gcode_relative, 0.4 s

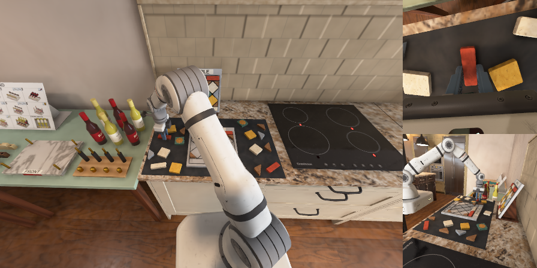R 599 298 932, 0 0 -100, 98 -21 0, 23. Base. Camera 2 144 1603, 66 -5 -75, -8 -100 0

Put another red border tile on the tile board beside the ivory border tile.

G91 G1 X0.5 Y-21.4 Z37.9 A0.0 B0.1 C0.5 S0.0
